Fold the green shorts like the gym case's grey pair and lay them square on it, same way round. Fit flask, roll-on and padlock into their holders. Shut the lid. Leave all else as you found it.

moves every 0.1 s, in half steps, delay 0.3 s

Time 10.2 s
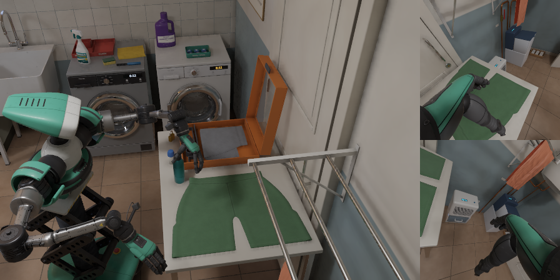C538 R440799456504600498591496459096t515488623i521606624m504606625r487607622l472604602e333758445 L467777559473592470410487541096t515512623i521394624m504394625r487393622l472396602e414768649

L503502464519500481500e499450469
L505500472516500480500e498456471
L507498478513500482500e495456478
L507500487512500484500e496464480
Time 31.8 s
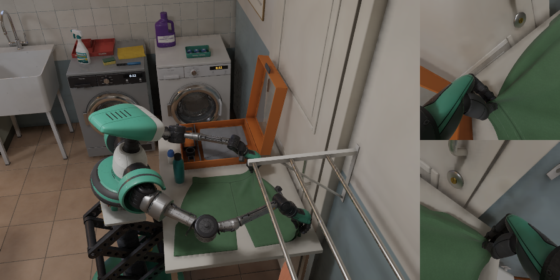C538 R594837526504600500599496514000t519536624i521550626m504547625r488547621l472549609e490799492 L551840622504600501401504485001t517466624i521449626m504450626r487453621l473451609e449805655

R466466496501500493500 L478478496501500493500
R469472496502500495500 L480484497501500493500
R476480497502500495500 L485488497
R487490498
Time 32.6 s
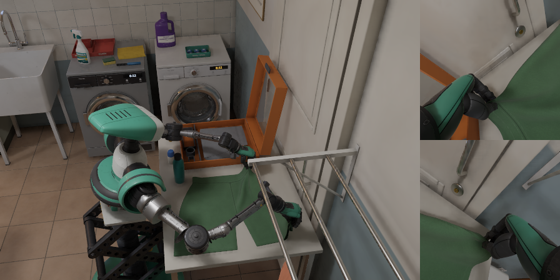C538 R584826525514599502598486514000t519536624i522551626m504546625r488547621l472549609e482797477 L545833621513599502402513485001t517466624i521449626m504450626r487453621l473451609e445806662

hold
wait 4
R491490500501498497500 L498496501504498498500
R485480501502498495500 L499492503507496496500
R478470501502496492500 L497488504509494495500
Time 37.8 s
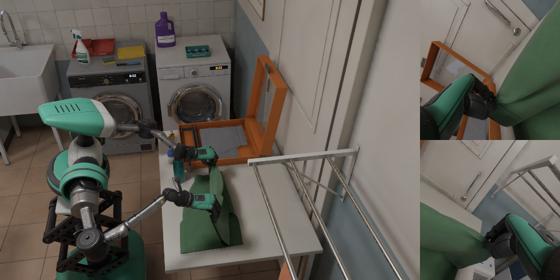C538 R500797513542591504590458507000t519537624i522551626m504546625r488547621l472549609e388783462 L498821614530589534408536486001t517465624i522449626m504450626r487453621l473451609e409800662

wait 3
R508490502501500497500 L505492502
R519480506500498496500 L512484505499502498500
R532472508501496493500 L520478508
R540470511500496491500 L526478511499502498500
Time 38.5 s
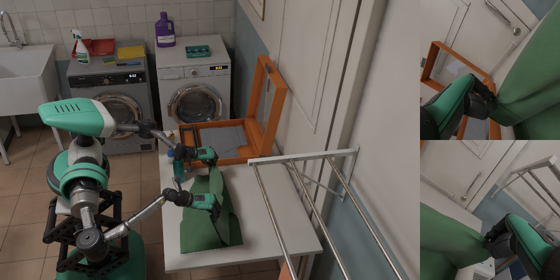C538 R500797513542591504590458507000t519537624i522551626m504546625r488547621l472549609e388783462 L498821614530589534408536486001t517465624i522449626m504450626r487453621l473451609e409800662

R544468510502498490500 L528476510496502497500
R544470510502498490500 L529476512496504497500
R545474512501496488500 L531480511498504496500
R545480512501496488500 L531484511498502496500
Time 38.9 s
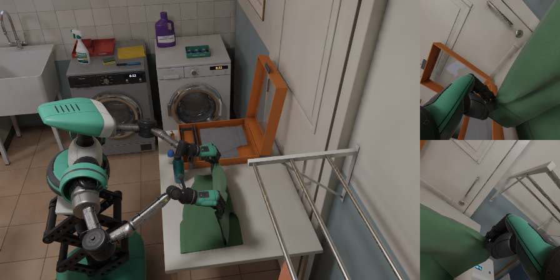C538 R506792515546589505588454509000t519537624i522551626m504546624r488547621l472549609e394786465 L502818616531589534408537487001t517465624i522449626m504450626r487453621l473451609e410798662

R545484512501496488500 L531488511498502496500
R545488512502496490500 L531490511498504496500
R545494512500498491500 L532494510498504496500
R547498511501500493500 L532496510496502497500
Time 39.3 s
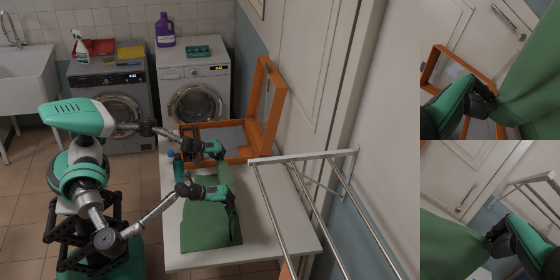C538 R516787518552585507585448511000t519537624i522551626m504546624r488547621l472549609e402791470 L508814618533589531408538488001t517465624i522449626m504450626r487453621l473451609e410796661

R547502511501500493500 L532500510496500497500
R548502513 L535502511496502497500
R548504513500500496500 L535502511496502497500
R548506513500500496500 L535504511
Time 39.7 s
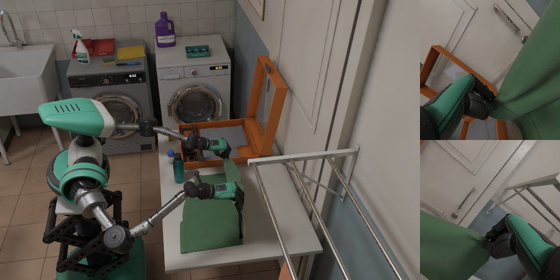C538 R526786520556582508581443512000t519537624i522551626m504546624r488547621l472549609e409793476 L515812620535589529409540489001t517465624i522449626m504450626r487453621l473451609e411795659

R550510512500500496500 L537508510498500496500
R548512513500500496500 L536508508498502496500
R540512511 L532508508496502497500
R529510507501500497500e516496521 L523506506
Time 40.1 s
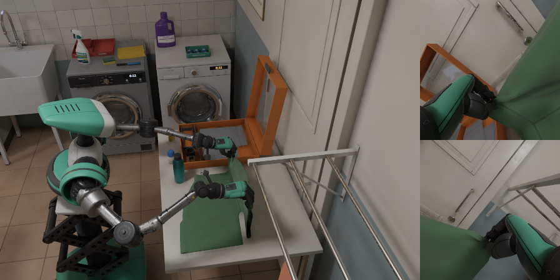C538 R536787523559581509580441512000t519537624i522551626m504546624r488547621l472549609e417795483 L523813622536589526409540489001t517465624i522449626m504450626r487453621l473451609e412794654

R515504503e507496510 L513504502
R505500502e502498504
hold
hold
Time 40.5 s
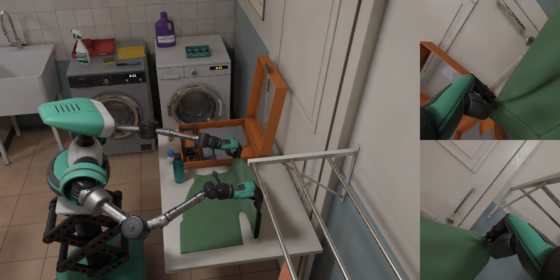C538 R545790525560579509579439512000t519537624i522551626m504546624r488547621l472549609e422795490 L530816623538589524409541489001t517465624i522449626m504450626r487453621l473451609e414792649

hold
L498498501
hold
R496496497
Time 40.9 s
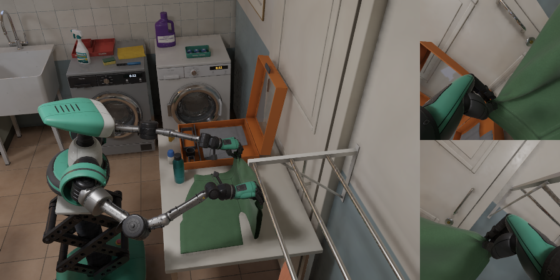C538 R546790525560579509578439512000t519537624i522551626m504546624r488547621l472549609e422795491 L530816623538589524410541489001t517465624i522449626m504450626r487453621l473451609e414792648

hold
hold
hold
hold
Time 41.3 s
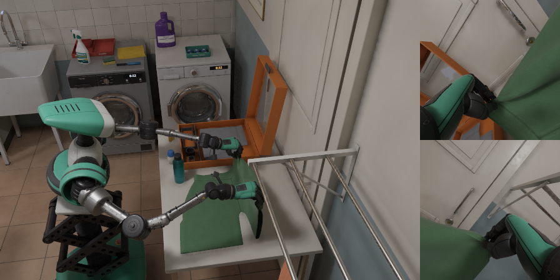C538 R546790525560579509578439512000t519537624i522551626m504546624r488547621l472549609e422795491 L530816623538589524410541489001t517465624i522449626m504450626r487453621l473451609e414792649

hold
hold
hold
hold
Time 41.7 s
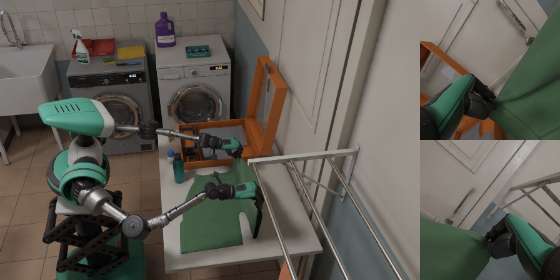C538 R545790525560579509578439512000t519537624i522551626m504546624r488547621l472549609e422795491 L530816623538589524410541489001t517465624i522449626m504450626r487453621l473451609e414792649

hold
hold
hold
hold
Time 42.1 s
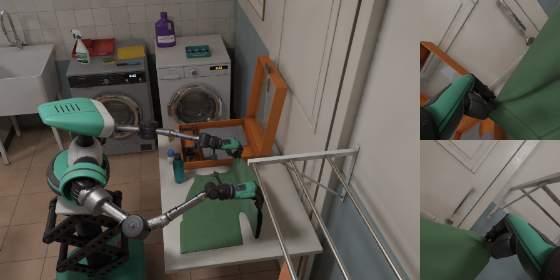C538 R545790525560579509578439512000t519537624i522551626m504546624r488547621l472549609e422795491 L530816623538589524410541489001t517465624i522449626m504450626r487453621l473451609e414792649

hold
hold
hold
hold
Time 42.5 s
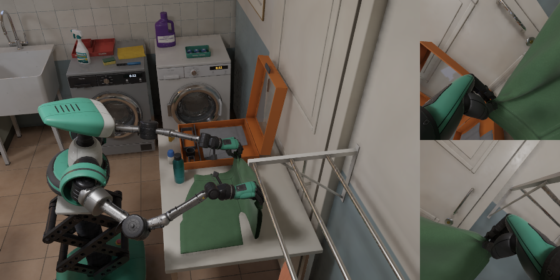C538 R545790525560579509578439512000t519537624i522551626m504546624r488547621l472549609e422795491 L530816623538589524410541489001t517465624i522449626m504450626r487453621l473451609e414792649

hold
hold
hold
hold
hold
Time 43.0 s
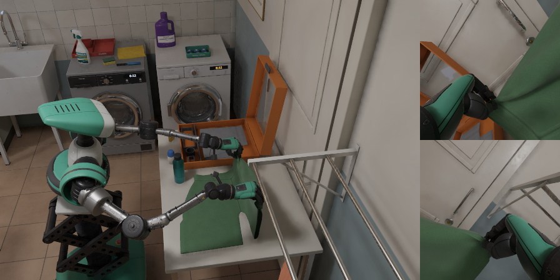C538 R545790525560579509578439512000t519537624i522551626m504546624r488547621l472549609e422795491 L530816623538589524410541489001t517465624i522449626m504450626r487453621l473451609e414792649

hold
Le501490506
Le501476511
Le502464512
L499498498e500460509
L498500501e502458508
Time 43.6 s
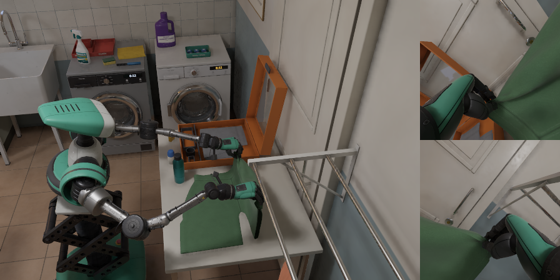C538 R545790525560579509578439512000t519537624i522551626m504546624r488547621l472549609e422795491 L530816623538589524410541489001t517465624i522449626m504450626r487453621l473451609e414791649

Le500458504
L498500501e500458500
Le498458496
Le498458492
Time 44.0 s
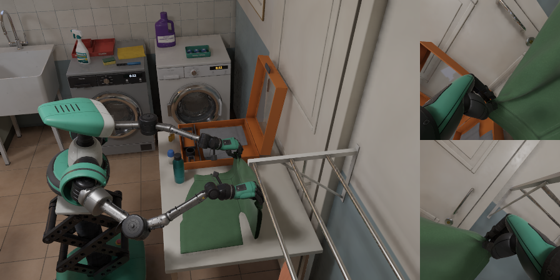C538 R545790525560579509578439512000t519537624i522551626m504546624r488547621l472549609e422795491 L530816623538589524410542489001t517465624i522449626m504450626r487453621l473451609e414784651

Le498458488
R500498500 Le497460486
L498500501e497462481
Le496466480
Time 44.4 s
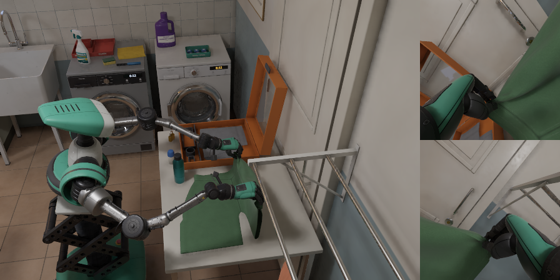C538 R545790525560579509578439512000t519537624i522551626m504546624r488547621l472549609e422795491 L530816623539589524410542489001t517465624i522449626m504450626r487453621l473451609e414775650

Le496466475
Le494468472
L498498501
hold
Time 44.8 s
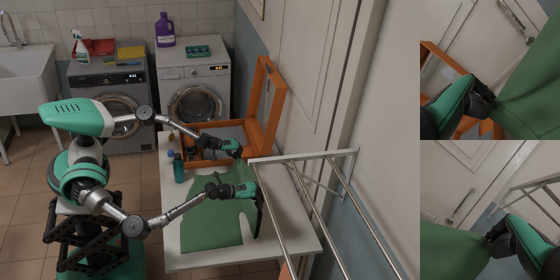C538 R546790525560579509578439512000t519537624i522551626m504546624r488547621l472549609e422795491 L530816623539589524410542489001t517465624i522449626m504450626r487453621l473451609e414767647

Le499498498
hold
L500498500
hold
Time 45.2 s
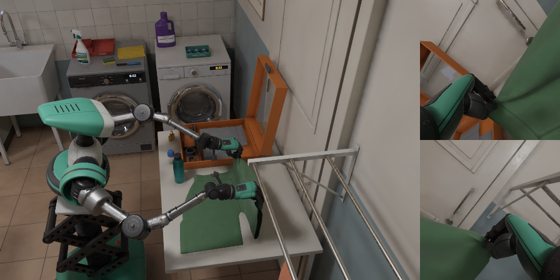C538 R546790525560579509578439512000t519537624i522551626m504546624r488547621l472549609e422795491 L530816623539589524410542489001t517465624i522449626m504450626r487453621l473451609e413763643

hold
R493508499501500497500 L493504499501500502500
R483518498 L488510499503500501500
R473530496 L486516499505498502500e499502507
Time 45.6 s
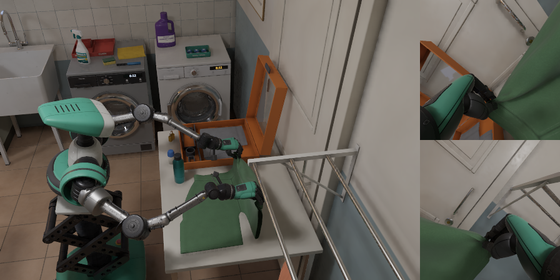C538 R546790525560579509578439512000t519537624i522551626m504546624r488547621l472549609e422795491 L530816623539589524410542489001t517465624i522449626m504450626r487453621l473451609e413763643

R469534496499500498500 L482520496505498502500e501510515
R467540497501500497500 L478524496505498502500e503512519
R466540496501500497500 L478522498505498502500e500510518
R463540495 L478524496508498502500e500512513
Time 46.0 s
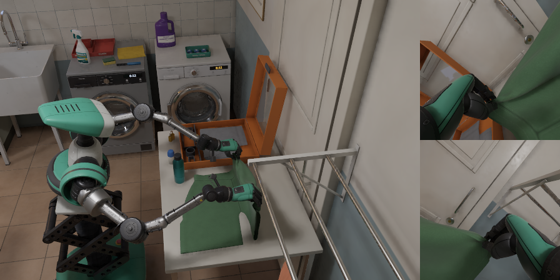C538 R543793524561578509578438512000t519537624i522551626m504546624r488547621l472549609e419797487 L528818623538589526410542490001t517465624i522449626m504450626r487453621l473451609e413763643

R463538495499500498500 L478522496508498502500e501514515
R463538495501500497500 L478522496505498502500e502516517
R464538497 L478520498505498502500e503516514
R464536497501500497500 L478518498507498501500e503514510
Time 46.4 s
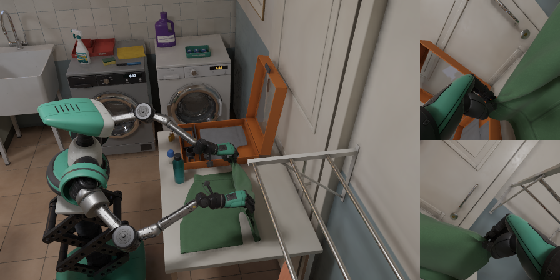C538 R536802524563577509576437511000t519537624i522551626m504546624r488547621l472549609e412801481 L524823623536588531409541490001t517465624i522449626m504450626r487453621l473451609e413765647

R462536493 L478520496508496502500e500512504
R460536494 L478518496508496502500e503512501
R460534494501500497500 L479516495508496502500e501512502
R460534494 L478518496508496502500e503514501
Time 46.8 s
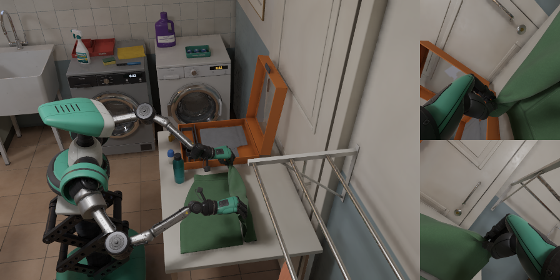C538 R528810523564576509575435511000t519537624i522551626m504546624r488547621l472549609e405804476 L520827622535587535409540491001t517465624i522449626m504450626r487453621l473451609e413768650

R460534497 L477518494508496502500e502512499
R459532495499500498500 L478516496508496502500e502512499
R460532494501500497500 L477516494506496503500e504514498
R466528496 L480514497505496502500e503514501
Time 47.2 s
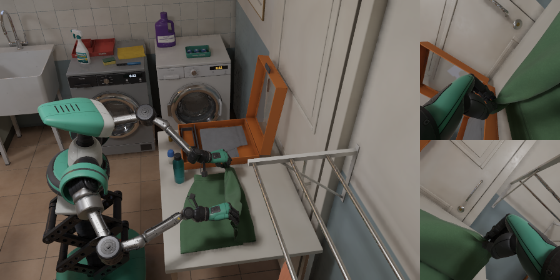C538 R520817521565575510574434511000t519537624i522551626m504546624r488547621l472549609e397805471 L515831621532585541409539490001t517465624i522449626m504450626r487453621l473451609e414771650

R476520497 L486510499505496502500e501512502
R486510499 L493504499
hold
hold
